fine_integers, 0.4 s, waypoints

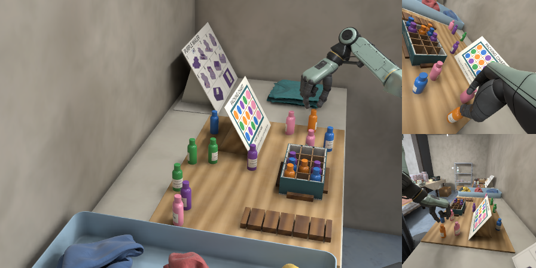R 264 -490 136, 6 0 -100, 100 -6 6, 16, tips 19 32 149, 20 81 150, 8 53 89, -14 48 80. Base. Camera 1314 937 908, -35 -82 -46, -92 39 0
26393,-48998,13613,22585,21239,770,1617,1919,3154,14860,2013,8111,14996,819,5251,8940,-1350,4839,7963,0,0,0

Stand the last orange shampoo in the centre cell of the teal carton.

24944,-50518,13176,22631,21193,607,1610,1904,3164,14860,1999,8070,14987,779,5255,8896,-1347,4839,7903,1,0,2
